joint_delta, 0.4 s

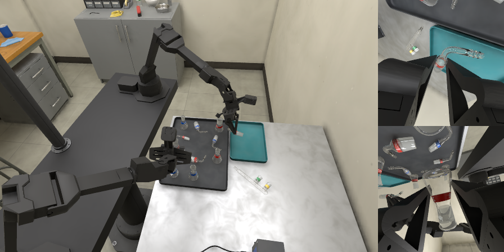R joints 48 30 90 73 40 -98, 352 45 130, -7 83 -55, -100 -9 0, 35. L joints 24 29 83 19 40 16, 568 200 108, 36 -39 -85, 2 91 -41, 17. Camera 566 -437 819, -21 64 -74, 97 25 -5

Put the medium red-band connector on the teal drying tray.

R500500500500500500495 L477584423377455318495
